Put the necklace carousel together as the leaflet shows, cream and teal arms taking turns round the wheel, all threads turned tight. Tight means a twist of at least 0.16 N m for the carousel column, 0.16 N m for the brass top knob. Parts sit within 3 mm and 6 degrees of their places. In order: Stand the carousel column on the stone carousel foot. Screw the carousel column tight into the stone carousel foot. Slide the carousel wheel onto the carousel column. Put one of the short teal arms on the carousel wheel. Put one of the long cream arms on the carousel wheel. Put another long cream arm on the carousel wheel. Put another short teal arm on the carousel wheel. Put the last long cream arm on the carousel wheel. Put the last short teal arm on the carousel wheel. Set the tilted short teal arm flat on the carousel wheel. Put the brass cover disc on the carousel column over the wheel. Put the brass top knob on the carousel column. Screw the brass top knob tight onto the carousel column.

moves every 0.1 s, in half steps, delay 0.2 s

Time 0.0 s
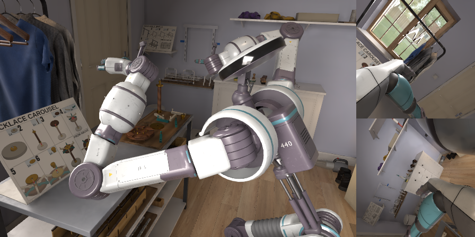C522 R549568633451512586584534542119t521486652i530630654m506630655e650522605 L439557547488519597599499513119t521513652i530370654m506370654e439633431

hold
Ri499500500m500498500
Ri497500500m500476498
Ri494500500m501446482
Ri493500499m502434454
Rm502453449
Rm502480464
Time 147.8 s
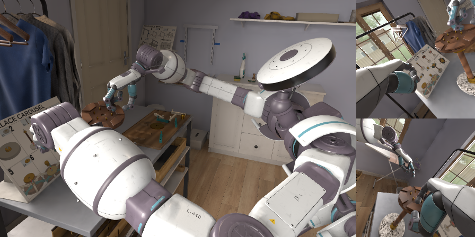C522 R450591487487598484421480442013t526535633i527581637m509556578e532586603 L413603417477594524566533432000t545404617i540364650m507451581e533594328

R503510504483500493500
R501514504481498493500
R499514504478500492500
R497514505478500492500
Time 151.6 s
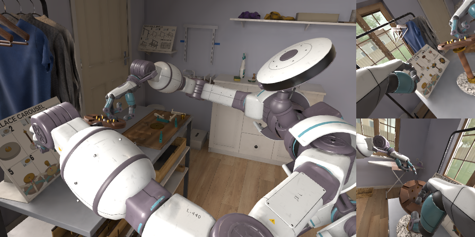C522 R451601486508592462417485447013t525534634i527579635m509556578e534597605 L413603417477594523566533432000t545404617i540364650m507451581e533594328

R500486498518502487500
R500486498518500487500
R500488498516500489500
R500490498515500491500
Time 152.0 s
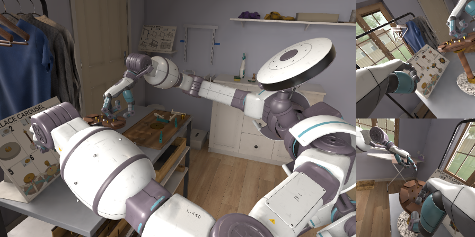C522 R451599486516595472416498446013t526534634i527579635m509556578e529591600 L413603417477594523566533432000t545404617i540364650m507451581e533594328

R500492500511500494500
R500494500508500497500
hold
Rt500517492i503483491
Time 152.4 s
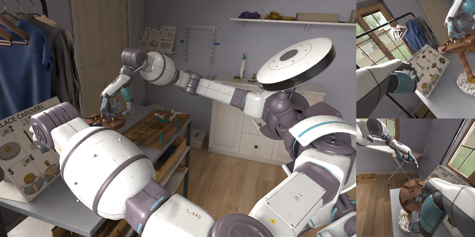C522 R451598485520596480416507446013t526534634i526579635m509556578e526587596 L413603417477594523566533432000t545404617i540364650m507451581e533594328

hold
hold
hold
R500500502
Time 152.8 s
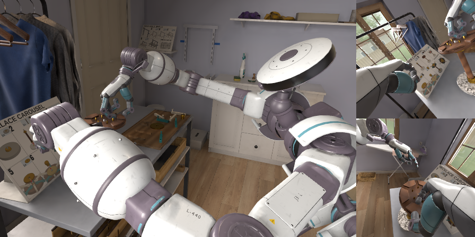C522 R451598485520596480416507446013t525534634i526579635m509556578e525587596 L413603417477594524566533432000t545404617i540364650m507451581e533594328

R500504500
R500508500
R500512500
R500512502
R500512502
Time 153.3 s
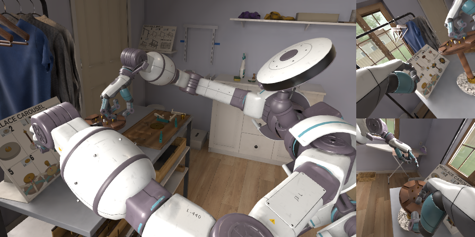C522 R451599485520596480416507446013t525534634i526579635m509556578e526588596 L413603417477594523566533432000t545404617i540364650m507451581e533594328

R500510502
R500508500
hold
hold
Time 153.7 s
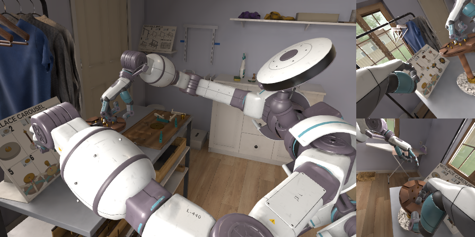C522 R451601485520596480416507446013t525534634i526579635m509556578e526589596 L413603417477594523566533432000t545404617i540364650m507451581e533594328

hold
Rt500513495i502487494
Rt500505498i501495498
Rt500499500i500501500
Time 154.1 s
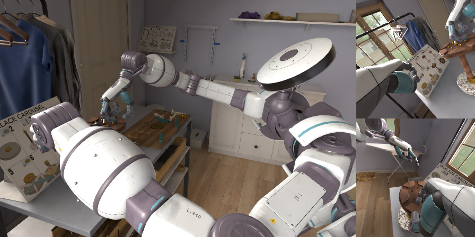C522 R451601485520596480416507446013t525534634i526579635m509556578e526589596 L413603417477594523566533432000t545404617i540364650m507451581e533594328

hold
Rt500498500
Rt500498500i500502500
Rt500496500i499504500
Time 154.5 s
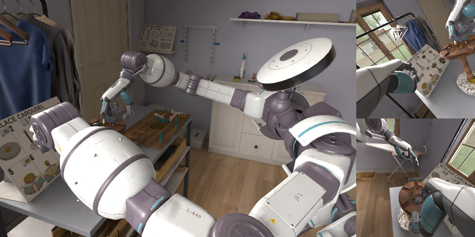C522 R451601486520596480416507446014t525533634i526579635m509556578e526589596 L413603417477594523566533432000t545404617i540364650m507451581e533594328

Ri499506500
Ri499506500
Ri499505500
Ri499505500
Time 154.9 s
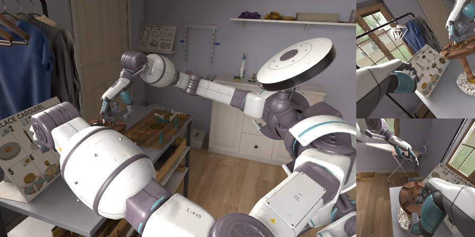C522 R451601486520596480416507447020t525529634i526583635m509556578e526589597 L414603418477594523566533432000t545404617i540364650m507451581e533594328

Ri500504500
Ri500503501
hold
R500500498
R500490498
R500478498e497480494
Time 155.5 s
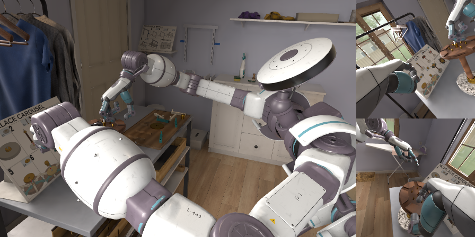C522 R451601486520596480416506447021t525529634i526585635m509556578e526589597 L414603418477594523566533432000t545404617i540364650m507451581e533594328

R500470498i500501501
R500466498m500499502
R500458500t500501500i500499500m500498508
R500450500t500501499m500498509
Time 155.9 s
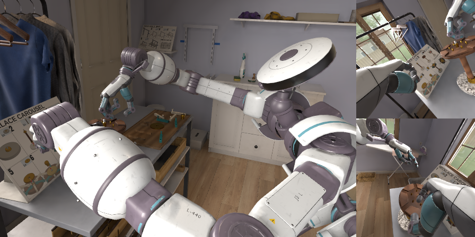C522 R451596485520596480416507446022t525529634i525587636m509556579e526586596 L413603417477594523566533432000t545404617i540364650m507451581e533594328

R500454500m500499509
R500466500t499501499m500500507
R500482500
R500494500
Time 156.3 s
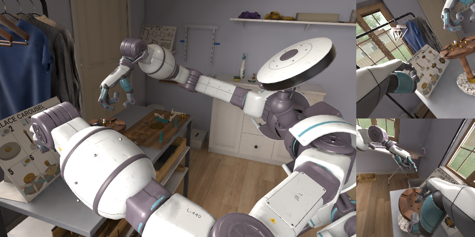C522 R451587486520596480416507446019t525530633i525586636m509554590e524582594 L413603417477594523566533432000t545404617i540364650m507451581e533594328

Rm500500501
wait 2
R507512519498502498500i500499499
R516526544495506497500t500504499i500495498m500500499e534516543
R523542573493510497500t500501500i500498500m500500501e556528568
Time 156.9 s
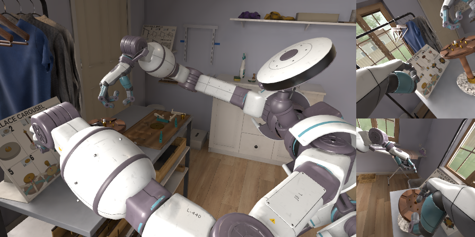C522 R451586486520596480416507446019t524531633i525586636m509554592e525582594 L413603417477594523566533432000t545404617i540364650m507451581e533594328

R529548588491514497500t500504499i500496499m499500500e570534577
R533554596491514497500t501510497i501491497m500500497e581542582
R533556598491514497500t500499500i500499500m500501500e586538577
R533558598491514497500t500496502i499504502e596536577
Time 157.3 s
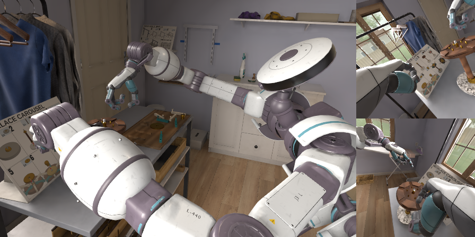C522 R455594498520595475413506452015t524533633i526583635m509554593e534587605 L413603417477594524566533432000t545404617i540364650m507451581e533594328

R533556598491514497500m500500502e599530570
R533558598491514495500t500498501e603530566
R533554598489514498500e605522559
R533558598491514497500e606514553
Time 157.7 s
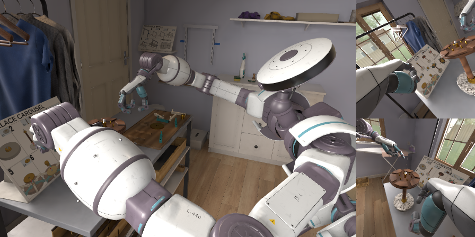C522 R463606519518592467408504462016t524533633i526583635m509554593e558595623 L413603417477594524566533432000t545404617i540364650m507451581e533594328

R533556598491514497500
R533556598491514497500
R535560599489514498500
R535558599490514500500
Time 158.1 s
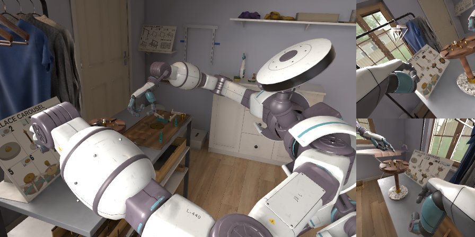C522 R470618539516590459404503471016t524533633i525584635m509554593e581598633 L413603417477594524566533432000t545404617i540364650m507451581e533594328

R533558600492514499500
R533556598492514499500
R533556596492514499500
R535558598492516499500
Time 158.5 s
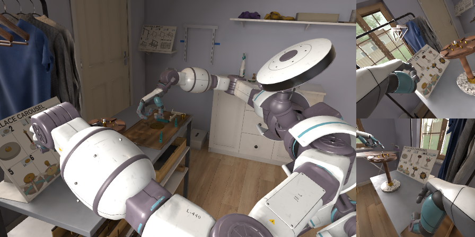C522 R477629559512587451402502480016t524533633i525584635m509554593e602596638 L413603418477594524566533432000t545404617i540364650m507451581e533594328

R535558596492514499500
R531558586492512501500
R524558571492510501500
R514554544
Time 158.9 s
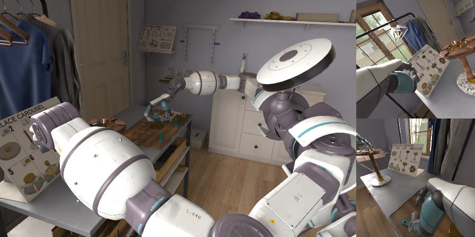C522 R484641578506583445400501490016t524533633i525584635m509554593e618592639 L413603417477594524566533432000t545404617i540364650m507451581e533594328

R505546517
R500528502500502500500
hold
hold
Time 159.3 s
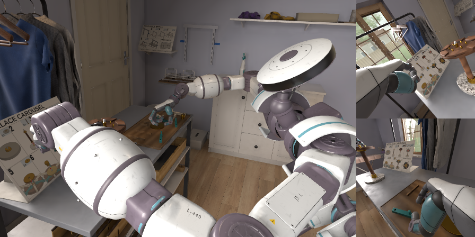C522 R486651585504582443400500494016t524533633i525584635m509554593e621591639 L413603417477594523566533432000t545404617i540364650m507451581e533594328

hold
hold
R501512480
R501522461502502500500
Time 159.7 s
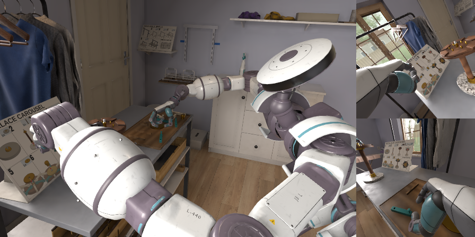C522 R486651585503582443400500494016t524533633i525584635m509554593e621591639 L414603417477594523566533432000t545404617i540364650m507451581e533594328

R502534451
R501536459500502500500t500502500i500498500
R500538474t500502499i500498499
R500536490t500506498i501494498m500500498
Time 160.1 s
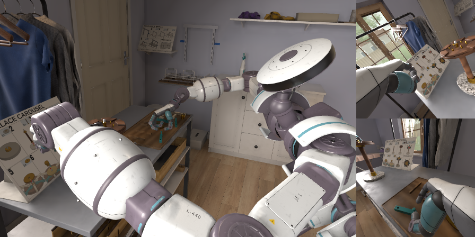C522 R486656578503582443400500495016t524533633i525584635m509554593e619592639 L413603417477594523566533432000t545404617i540364650m507451581e533594328

R500522498t500502500i500498500m500500501
Rt500503499i500496499m500500499
R500500500t500498501i500502501m500500501
Rt500499500i500499500
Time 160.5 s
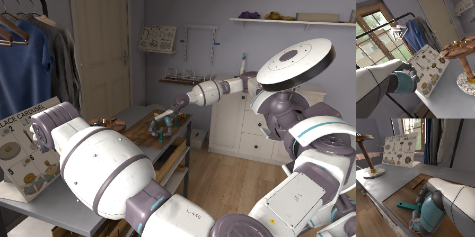C522 R486662576503582443400500496009t524537633i526579635m509554592e618592639 L413603418477594523566533432000t545404617i540364650m507451581e533594328

Rt500504499i501495499m500500498
Rt500502501i500497501m500500501
Rt500504501i500496501m500500501
Rt500503501i500496501
Ri501495500
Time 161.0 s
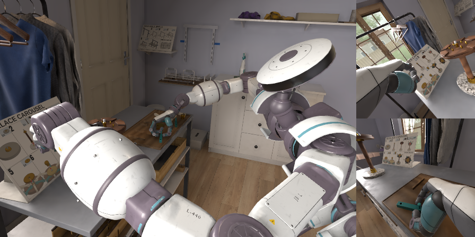C522 R486662576503582443400500496006t524539633i527576635m509554592e618592639 L413603417477594523566533432000t545404617i540364650m507451581e533594328

Rt500503500i501495500
Rt500502498i501497498m500500499
Rt501508496i501493495m500500496
Rt501512494i502489493
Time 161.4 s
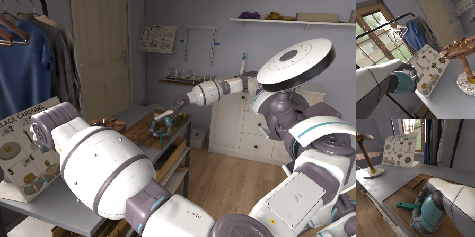C522 R486662576503582443400500496002t524541634i527572636m509554593e618592639 L413603417477594523566533432000t545404617i540364650m507451581e533594328

Ri502489494m500500496
Rt502513495i503487494m500500496
Ri502487494m500500496
Rm500500496
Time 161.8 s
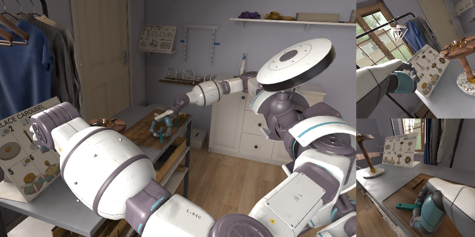C522 R486662576503582443400500496000t524542632i527571635m509554588e618592639 L413603417477594523566533432000t545404617i540364650m507451581e533594328

Rt502513494m500500496
hold
R500488500i503487492m500500496
R500466500
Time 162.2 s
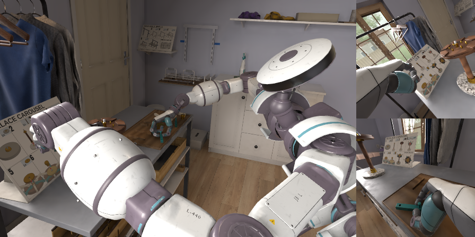C522 R486662576503582443400500496000t524542633i527571636m509554583e618592639 L413603417477594523566533432000t545404617i540364650m507451581e533594328

R497444492502502500500
R492432479502504500500m500502499
R483430458502508500500
R471432436502514502500
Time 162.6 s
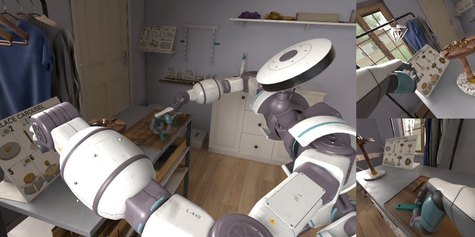C522 R486654575502582443400500497000t524543633i528571636m509554579e619591639 L413603418477594523566533432000t545404617i540364650m507451581e533594328

R464434419504518501500
R463436413504518501500
R463434413504518501500
R463434413504520501500e420520493
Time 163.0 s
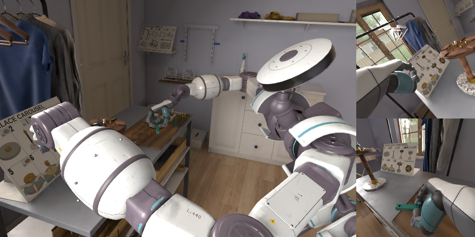C522 R480641562496584445400500507001t524543633i528571636m509556579e611594639 L413603417477594523566533432000t545404617i540364650m507451581e533594328

R461434413504520501500e407512488
R461432413502520502500e399512481
R461434411504520499500e388516476
R460432409504520501500e379512466
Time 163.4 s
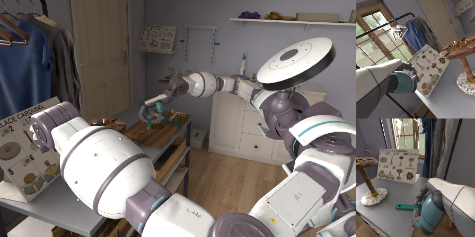C522 R472628545489585449402499520001t524543633i528571636m509556579e593598636 L414603417477594523566533432000t545404617i540364650m507451581e533594328

R463436413504518499500e377504458
R463434413504518499500e374496449
R461432413506520499500e370484439
R461436411506520501500
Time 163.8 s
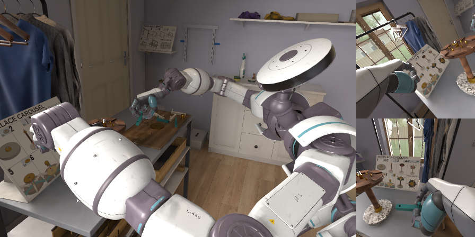C522 R463614528482586453406498533001t524543633i528571636m509556579e568599628 L413603417477594523566533432000t545404617i540364650m507451581e533594328

R463434411504518501500t503513494
R463436411504518499500
R463440415506518499500e391460411
R464452419506518499500e403458409
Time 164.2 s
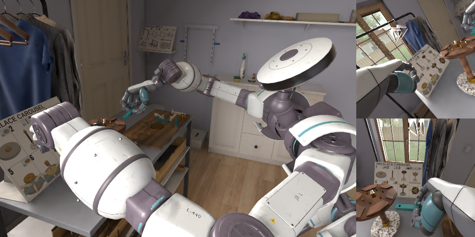C522 R455601510476588458411497545001t524543633i528571636m509556579e543594613 L413603417477594523566533432000t545404617i540364650m507451581e533594328

R473476438504514499500e434472432
R486510466502508500500e468498467
R495526493e492506491
hold
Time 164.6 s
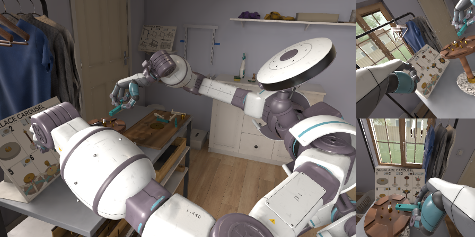C522 R448593496473589464416497554001t524543633i528571636m509556579e529588599 L413603417477594524566533432000t545404617i540364650m507451581e533594328

R500504502
hold
hold
hold
